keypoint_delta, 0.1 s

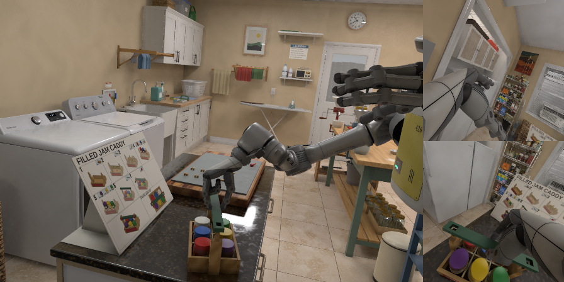R 46 389 841, 0 97 -25, -100 -1 -4, 12, tips 15 30 134, 17 67 135, 7 48 67, -11 47 60. L 220 30 467, -76 34 56, 65 40 64, 104, tips 9 10 133, 25 -112 135, 6 -113 135, -11 -113 131. Base. Camera 1465, 2 23 97, 100 -9 0

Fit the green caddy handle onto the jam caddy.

R499507500490500499513501501t500511497i501490497m500500500r500500500 L500500500500500500500500500 B500500500
